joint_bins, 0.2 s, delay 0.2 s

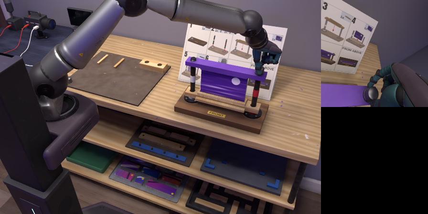R joints 57 51 1 58 24 40 -42, 501 -547 235, 0 0 -100, 87 -49 0, 8, tips 3 30 125, 26 61 125, 7 45 69, -10 42 62, -22 41 55. Torso joints 757. Base. Camera -499 -653 847, 69 35 -63, 42 -91 -4

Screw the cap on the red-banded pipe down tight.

128 128 128 128 128 128 128 0 129 128 128 126 128 128 128 128 128 128 128 128 128 128 128 128 128 128 128
